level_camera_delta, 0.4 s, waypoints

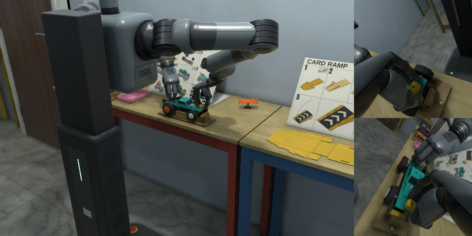R 90 589 1451, -2 100 3, -68 -3 73, 30, tips 17 24 124, 26 69 124, 6 70 124, -13 40 66. L -56 588 1560, 2 100 -1, -33 2 94, 30, tips 17 -24 123, 26 -70 124, 6 -70 125, -13 -40 66. Base. Camera 673, -2 41 91, 100 4 0

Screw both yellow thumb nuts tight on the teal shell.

R499499500500418500499t500500500i500499500m500500500r500500500 L500500497499419499501t500500500i500500500m500500500r500500500 B500500500
